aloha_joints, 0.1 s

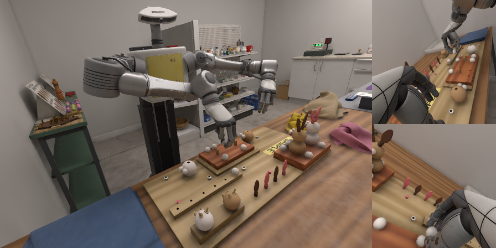R joints 84 42 -92 121 44 -85 113, 615 -43 114, 2 0 -100, 99 -17 2, 16, tips 16 34 134, 25 64 135, 6 66 136, -11 46 60. L joints 19 75 -19 130 84 -50 7, 531 276 139, 1 -26 -97, -71 67 -19, 44, tips 14 -21 134, 26 -81 135, 7 -81 135, -11 -43 72. Torso joints 678. Base. Camera 1024 -452 441, -79 47 -39, 55 83 -9
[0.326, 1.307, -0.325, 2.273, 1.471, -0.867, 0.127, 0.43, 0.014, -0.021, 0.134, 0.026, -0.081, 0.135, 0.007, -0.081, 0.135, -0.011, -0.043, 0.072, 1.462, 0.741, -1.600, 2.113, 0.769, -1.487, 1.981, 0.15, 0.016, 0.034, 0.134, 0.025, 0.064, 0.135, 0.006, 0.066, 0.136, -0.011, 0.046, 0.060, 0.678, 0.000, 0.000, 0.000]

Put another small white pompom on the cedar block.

[0.329, 1.310, -0.322, 2.275, 1.475, -0.870, 0.131, 0.43, 0.014, -0.021, 0.134, 0.026, -0.081, 0.135, 0.007, -0.081, 0.135, -0.011, -0.044, 0.071, 1.485, 0.634, -1.594, 2.153, 0.814, -1.624, 2.132, 0.01, 0.016, 0.049, 0.129, 0.024, 0.059, 0.133, 0.006, 0.058, 0.132, -0.011, 0.047, 0.060, 0.674, 0.000, 0.000, 0.000]
